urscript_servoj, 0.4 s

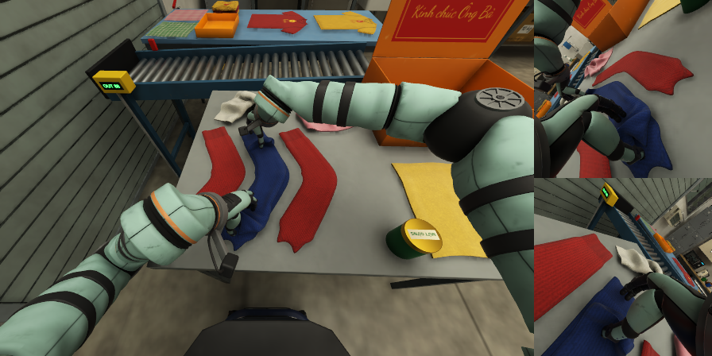R joints 110 35 -87 78 -129 63 -143, 665 34 22, 1 0 -100, 91 41 1, 56, tips 12 5 105, 17 74 105, 3 73 105. L joints 54 26 -32 144 99 -156 110, 405 55 22, -1 0 -100, -86 51 1, 55, tips 13 -5 105, 18 -73 105, 3 -73 105. Torso joints 99. Base. Head 0 36. Camera 253 1 401, 57 0 -82, 0 -100 0
servoj([1.9284, 0.6132, -1.5100, 1.3645, -2.2591, 1.0917, -2.4966]) # right
rq_move(79) # right
set_thumb([0.012, 0.005, 0.105]) # right
set_index([0.017, 0.074, 0.105]) # right
set_middle([0.003, 0.073, 0.105]) # right
servoj([0.9404, 0.4536, -0.5564, 2.5195, 1.7245, -2.7265, 1.9191]) # left
rq_move(81) # left
set_thumb([0.013, -0.005, 0.105]) # left
set_index([0.018, -0.073, 0.105]) # left
set_middle([0.003, -0.073, 0.105]) # left
set_torso([0.099])
set_base([0.000, 0.000, 0.0000])
set_head([0.0012, 0.6209])

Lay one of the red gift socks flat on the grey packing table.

servoj([1.9642, 0.6235, -1.5015, 1.3760, -2.2352, 1.1220, -2.5135]) # right
rq_move(80) # right
set_thumb([0.013, 0.005, 0.104]) # right
servoj([0.9792, 0.4457, -0.4744, 2.5203, 1.9243, -2.8328, 1.9673]) # left
set_index([0.017, -0.074, 0.105]) # left
set_middle([0.003, -0.074, 0.105]) # left
set_base([0.000, 0.000, -0.0002])
